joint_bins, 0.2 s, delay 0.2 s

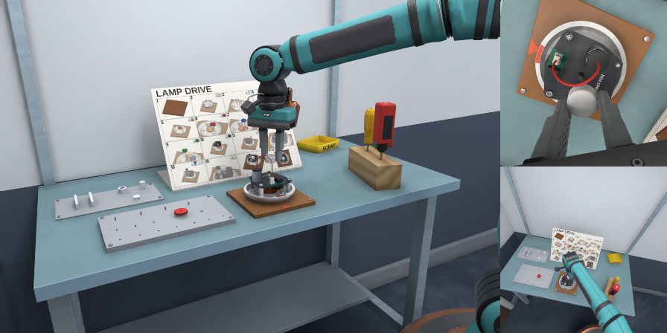R joints 10 -3 108 0 75 92, 613 -93 117, 1 0 -100, 98 -20 1, 29. Base. Camera 369 840 410, 29 -90 -32, -95 -30 -3

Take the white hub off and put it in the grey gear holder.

125 139 114 128 131 131 1 128 128 128
